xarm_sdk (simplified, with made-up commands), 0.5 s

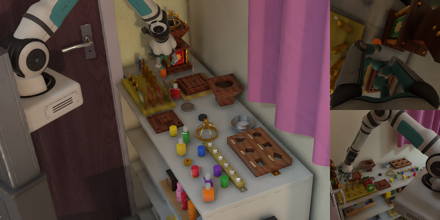R 730 99 96, 38 29 -88, 59 -81 -1, 31, tips 0 -26 146, -21 7 88, -10 -13 112, -16 22 147, -39 -13 146. Base. Camera -594 -1286 1115, 57 61 -55, 69 -72 -8
arm.set_servo_cartesian([729.8, 98.9, 96.2, -179.3, -28.4, 35.8])
arm.set_gripper_position(164)
arm.move_thumb(0.0, -26.4, 146.3)
arm.move_index(-21.3, 7.1, 87.7)
arm.move_middle(-10.3, -13.3, 112.2)
arm.move_ring(-15.6, 21.5, 146.9)
arm.move_little(-38.7, -13.0, 146.5)
base.move(0.0, 0.0, 0.0)

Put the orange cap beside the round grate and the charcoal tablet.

arm.set_servo_cartesian([731.7, 111.3, 84.0, -179.3, -28.3, 35.3])
arm.set_gripper_position(175)
arm.move_thumb(0.0, -26.3, 146.3)
arm.move_index(-20.1, 6.6, 93.4)
arm.move_middle(-11.5, -16.4, 104.8)
arm.move_ring(-15.4, 21.4, 146.8)
arm.move_little(-38.6, -13.0, 146.4)
